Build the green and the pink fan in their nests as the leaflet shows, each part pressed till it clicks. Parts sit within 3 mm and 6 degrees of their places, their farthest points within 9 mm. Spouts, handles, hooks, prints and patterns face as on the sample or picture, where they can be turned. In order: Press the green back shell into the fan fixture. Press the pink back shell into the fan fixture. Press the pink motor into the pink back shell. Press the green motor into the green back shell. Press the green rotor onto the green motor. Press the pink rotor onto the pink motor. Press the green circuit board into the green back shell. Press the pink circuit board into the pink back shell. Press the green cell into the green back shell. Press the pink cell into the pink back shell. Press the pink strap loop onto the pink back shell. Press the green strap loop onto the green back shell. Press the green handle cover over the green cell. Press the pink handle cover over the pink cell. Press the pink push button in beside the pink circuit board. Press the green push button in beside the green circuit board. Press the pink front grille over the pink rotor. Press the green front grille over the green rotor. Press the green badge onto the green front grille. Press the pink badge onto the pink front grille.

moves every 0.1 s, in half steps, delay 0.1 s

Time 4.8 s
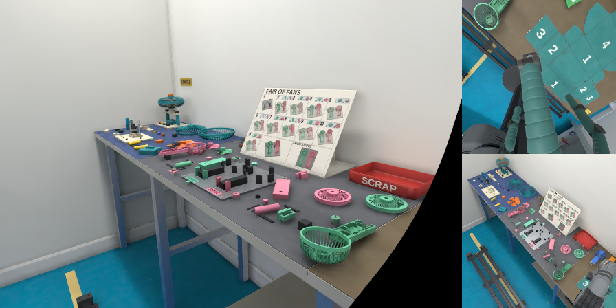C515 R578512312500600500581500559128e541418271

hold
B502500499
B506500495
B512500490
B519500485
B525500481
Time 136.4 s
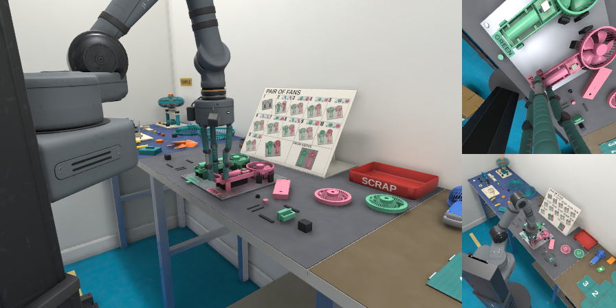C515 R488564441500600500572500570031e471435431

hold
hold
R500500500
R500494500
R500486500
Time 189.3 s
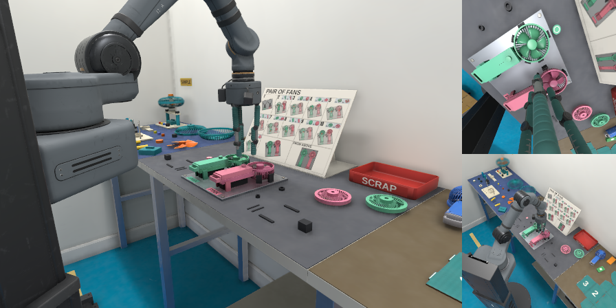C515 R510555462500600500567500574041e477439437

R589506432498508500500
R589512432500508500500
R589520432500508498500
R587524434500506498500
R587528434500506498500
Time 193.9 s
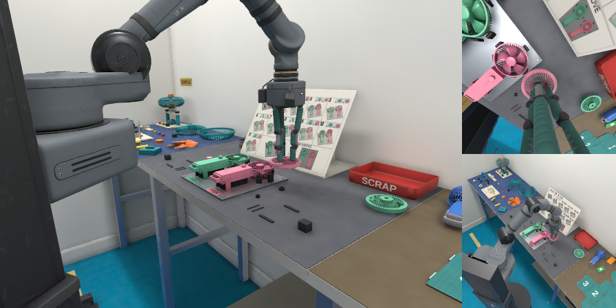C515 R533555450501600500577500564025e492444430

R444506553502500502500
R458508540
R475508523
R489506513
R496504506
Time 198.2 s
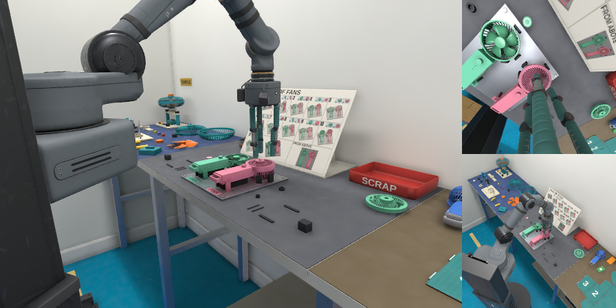C515 R522555461500600500578500563043e485443436

R577502442500506500500
R585502436500506500500
R587502434500508500500
R587502434500508500500
R587508436500508500500
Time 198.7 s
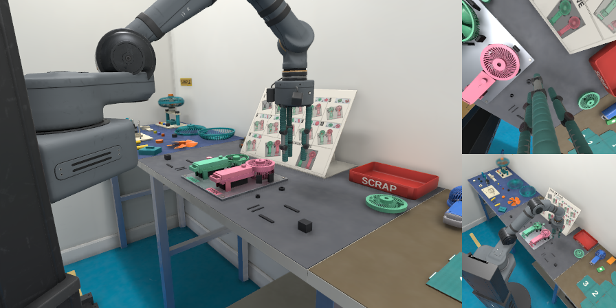C515 R542555446500600500582500558043e499446426

R589514436500508500500
R589520436500508498500
R589524434500508498500
R587528436502508498500e560560455
R587532436502506498500
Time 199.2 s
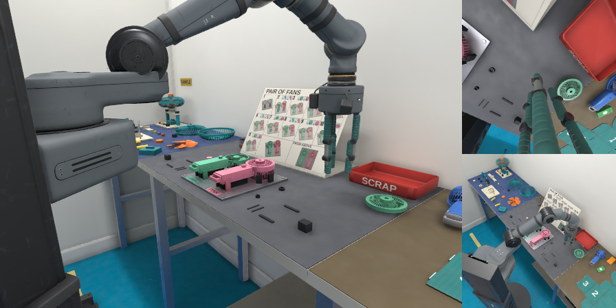C515 R566558428499600500586501551043e517457415

R579530440500506498500
R570524449500506498500
R554518461500506498500
R535512476
R520506489
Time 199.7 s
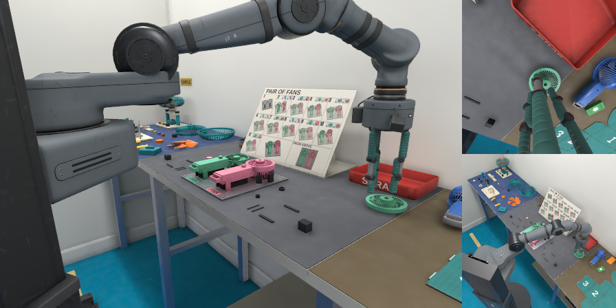C515 R586565413499600500589501546043e531474403

R508504496
hold
hold
R502500502
hold
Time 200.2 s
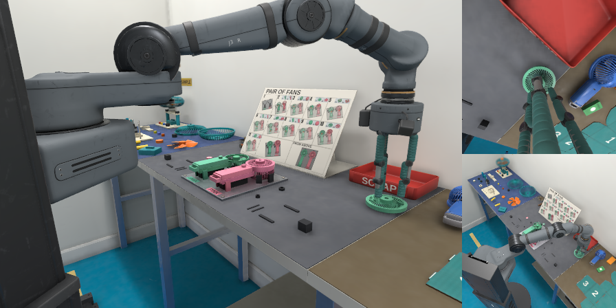C515 R588567412500600500589500546043e533477401

hold
R500506500
R500512500
R502516502
R502516502
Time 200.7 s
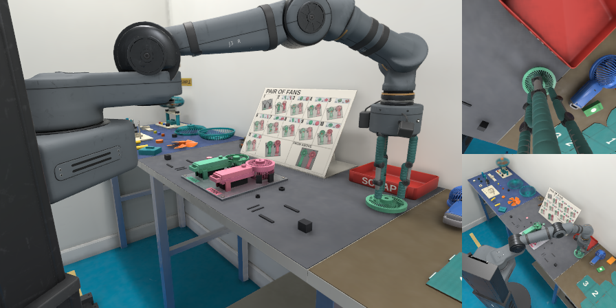C515 R588568412500600500589500546043e533478402

R500514500
R500510500
hold
hold
R500500500500500500472
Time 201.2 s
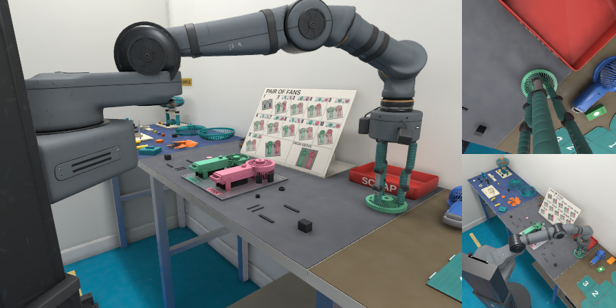C515 R588571412500600500589500546043e533480402

R500500500
hold
hold
hold
hold
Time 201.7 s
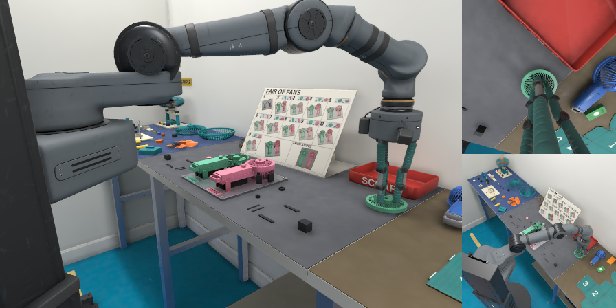C515 R589571412500600500589500546026e533480402

hold
hold
hold
hold
R492486506
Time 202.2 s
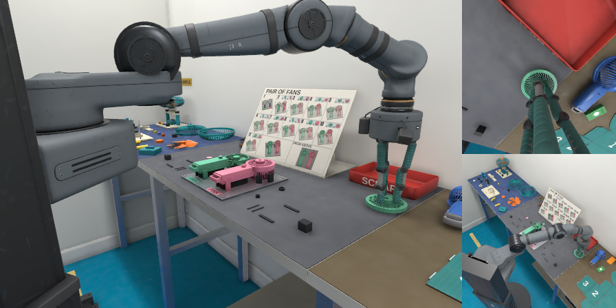C515 R589571412500600500589500546025e533480402

R483468515
R465442530
R450424544500500500500
R433426557
R421442566
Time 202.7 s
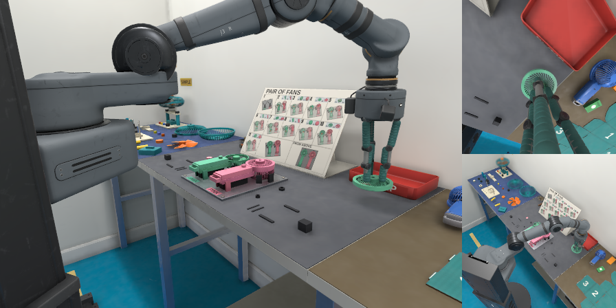C515 R580558420501600501589499546025e527467406

R417470570
R415490572
R417498572e440474553
R417498574
R417500574
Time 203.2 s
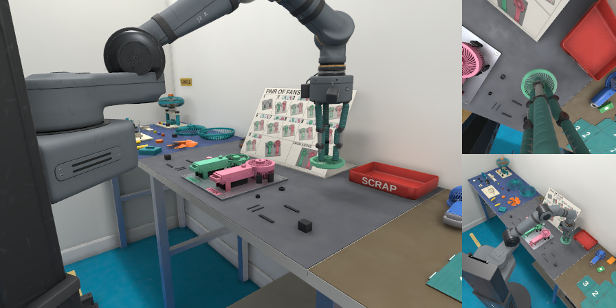C515 R558552439501600500589499546025e510452419

R417500572
R417500570
R417500570
R417500572
R419500572
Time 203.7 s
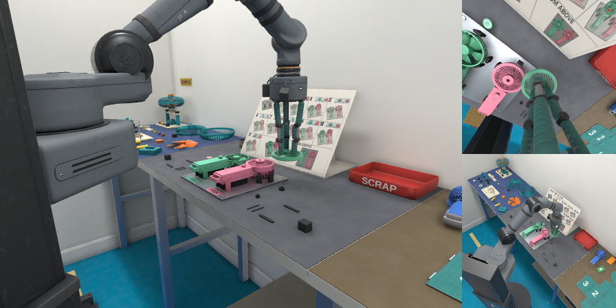C515 R535552458501600500589500546025e494447432

R417500572
R417500572
R417502572
R421506570
R431516559
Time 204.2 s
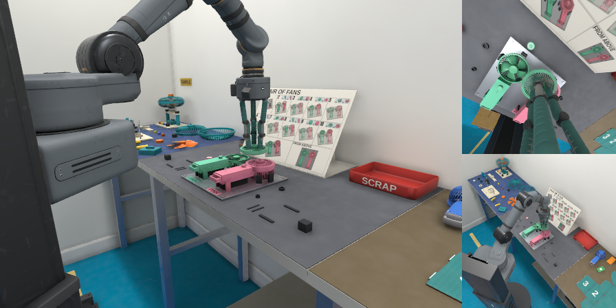C515 R513552477500600500589500546025e479445444

R442524549
R461522534
R477514521
R490508510
hold
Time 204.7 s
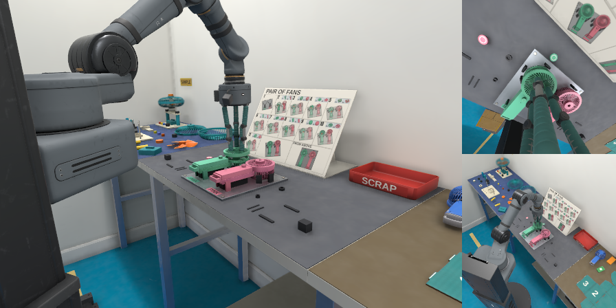C515 R501557487500600500589500546025e472448451

R500502500
hold
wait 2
R500504500
R500508502
R500510502
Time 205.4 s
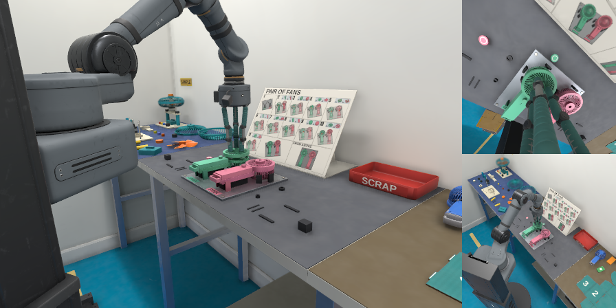C515 R501558487500600500589500546025e472448452

R500510500
R500508500
R500506500
R500510500
R500514500
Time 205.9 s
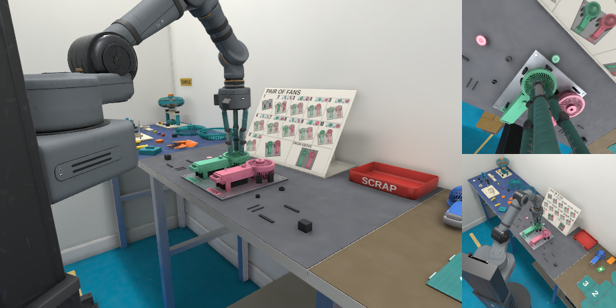C515 R501560487500600500589500546025e472450453

R500518500
R500524500
R500528500
R500530500
R500528500
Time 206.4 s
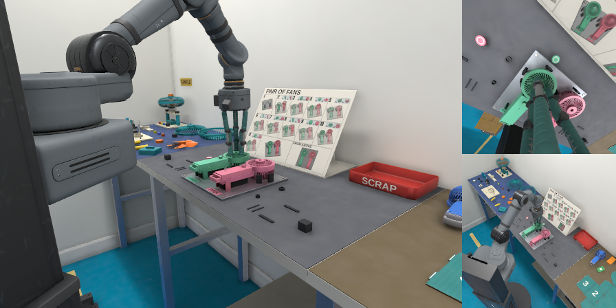C515 R501561487500600501589499546025e473450453

R500526500
R500518500
R500510500
R500504500
R500498500
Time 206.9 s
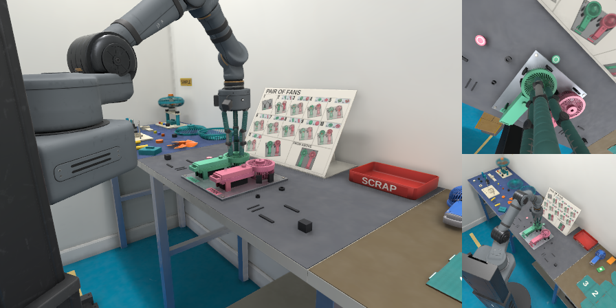C515 R501561487500600501589499546025e472450453

hold
hold
R500498500498500500510
hold
hold
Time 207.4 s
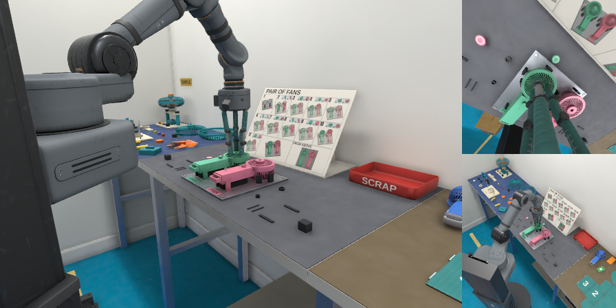C515 R501561488501600500589500546028e472450453

hold
R500500500
R500494500
R502486500500502500500
R506478504500508500500
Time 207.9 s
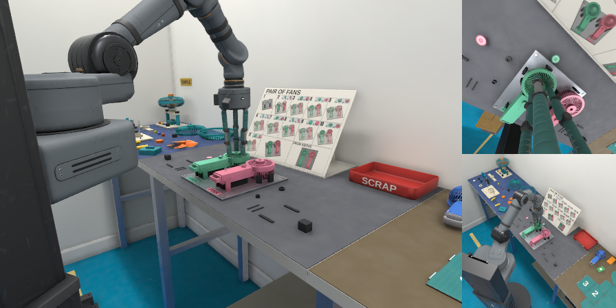C515 R501560488500600500589500546036e472449453

R512474507500516500500
R519480513500526500500
R527488519500534500500e510518508
R533496523500542500500e514526509
R535500524502548500500e521532511
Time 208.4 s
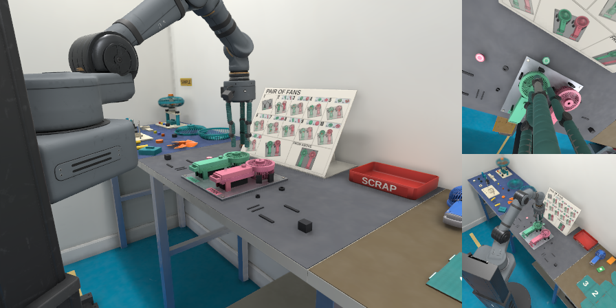C515 R506554491500600500597500525036e473450453

R537506524502548500500
R537514522502546500500
R531530521500538498500
R523542517500528498500
R513538511502518500500
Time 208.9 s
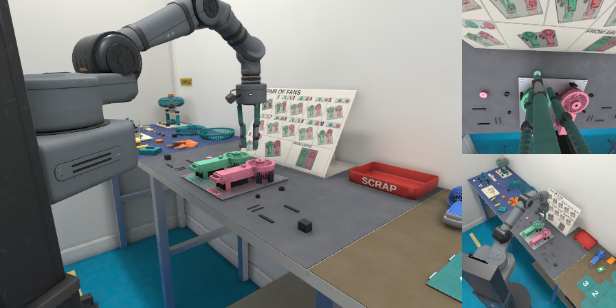C515 R515559497500600499599500484036e480460456

R508526506502510500500
R504514502
hold
hold
R500500500
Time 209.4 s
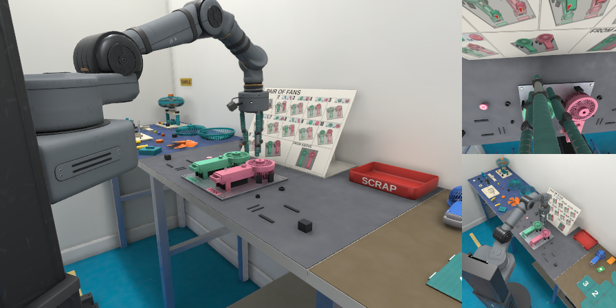C515 R517564498500600500598500478036e482466458

hold
hold
R500508500
R500516500
R500524502
R500526502502500500500
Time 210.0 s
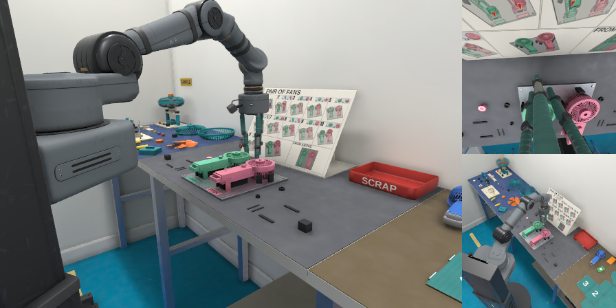C515 R517566498500600500598500478036e482467458

R498526500
R500524498
R500518500
R502510500
R500504500
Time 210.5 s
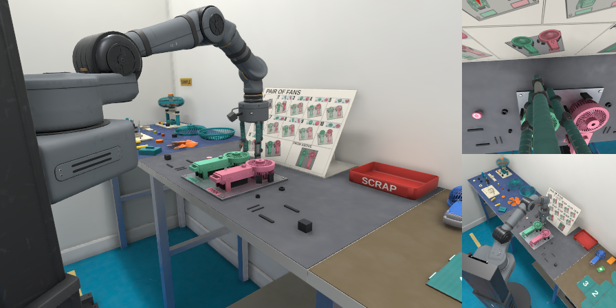C515 R517572498500600501598500478036e483470459

hold
R500500500500500500474
hold
hold
hold
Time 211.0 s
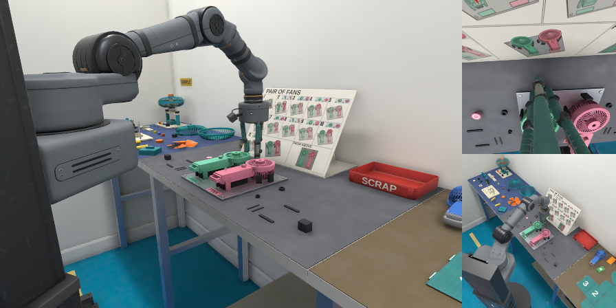C515 R517573498500600501598500478024e483470459

hold
hold
hold
hold
hold
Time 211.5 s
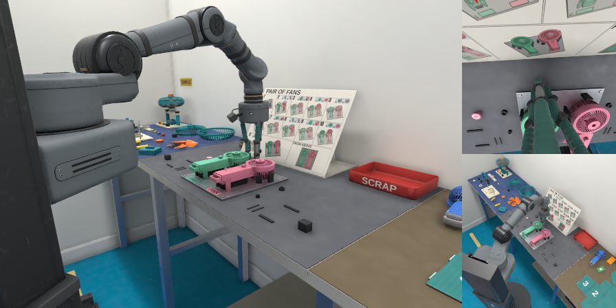C515 R517573498500600501598500478020e483470459

hold
R500486500
R500468500
R498442498
R496424496
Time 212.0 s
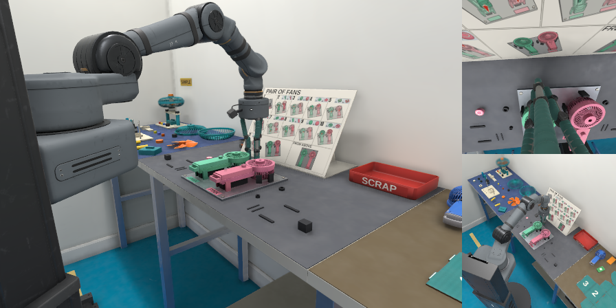C515 R517568498500600501598500478020e482468458

R486428491
R473446483
R459472472498500500500
R450492466
R450504466
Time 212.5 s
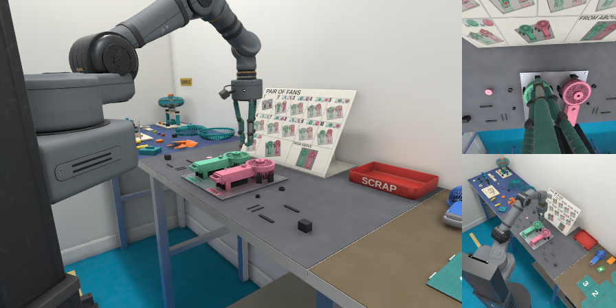C515 R510554493500600501598500478020e476455454

R457506470
R469506477
R481504487
R492504496
R498504500
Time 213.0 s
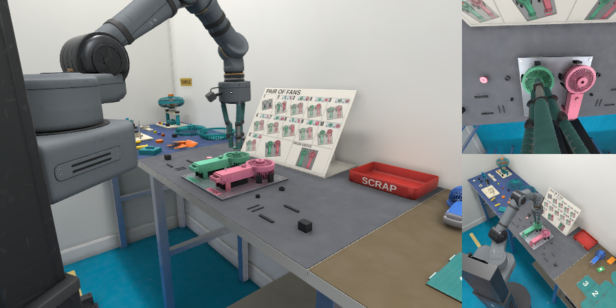C515 R501555487500600501598500478020e469448451

hold
hold
R500500500
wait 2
R500502500
R498506500
R498508500
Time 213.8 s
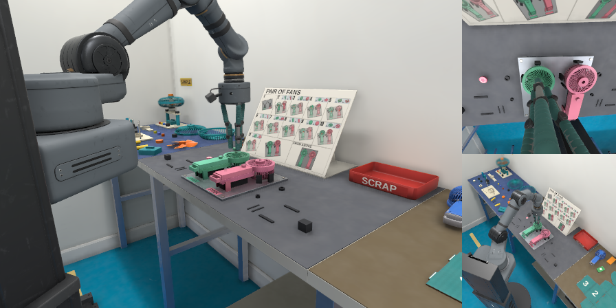C515 R501556487500600501598500478020e469449451

R500508500
R502508500
R502506500
R500508500
R500508500
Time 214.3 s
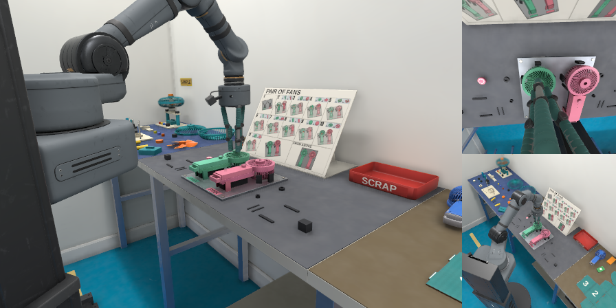C515 R501558487500600501598500478020e469450452

R500512500
R500514500
R498516500
R498518500
hold
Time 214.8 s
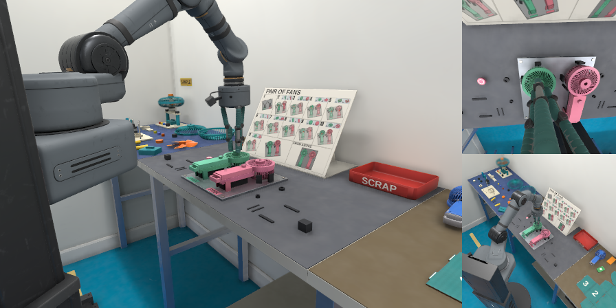C515 R501558487501600501598500478020e469450452

R498516500
R498512500
R498506500
R498502500
R498498500
